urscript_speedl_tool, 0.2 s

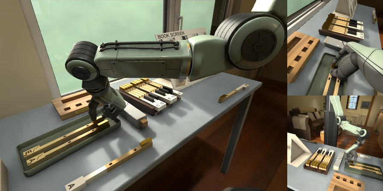R -167 333 469, -49 87 11, 73 34 59, 10, tips 19 33 148, 22 73 148, 8 52 80, -13 46 71. Base. Camera 373, -2 47 88, 100 3 0

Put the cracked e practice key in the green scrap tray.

speedl(in_tool([-0.004, 0.004, 0.006, 0.00, 0.00, 0.00]), a=5)
rq_move(255)
set_thumb([0.000, 0.000, 0.000])
set_index([0.000, 0.000, 0.000])
set_middle([0.000, 0.000, 0.000])
set_ring([0.000, 0.000, 0.000])
set_base([0.000, 0.000, 0.00])
